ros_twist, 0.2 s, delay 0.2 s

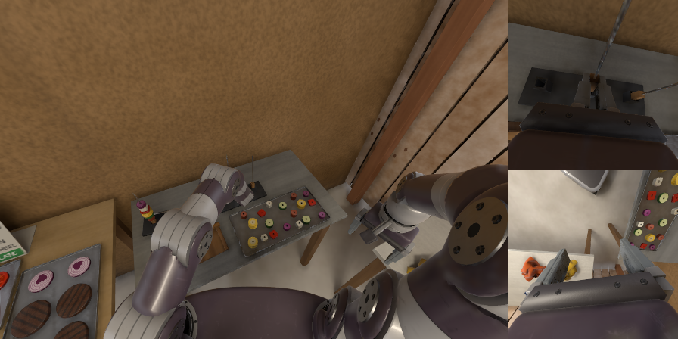R 249 -306 385, 0 0 -100, 76 65 0, 94. L 636 119 126, 70 33 -64, 42 -91 -1, 15. Base. Camera 23 0 910, 68 1 -73, 1 -100 0

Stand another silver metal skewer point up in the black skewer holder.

right_twist: {linear: {x: 0.000, y: 0.000, z: 0.000}, angular: {x: 0.00, y: 0.00, z: 0.00}}
right_gripper: {position: 0.094}
left_twist: {linear: {x: -0.002, y: 0.002, z: -0.082}, angular: {x: 0.00, y: 0.00, z: 0.00}}
left_gripper: {position: 0.005}
cmd_vel: {linear: {x: 0.000, y: 0.000}, angular: {z: 0.00}}
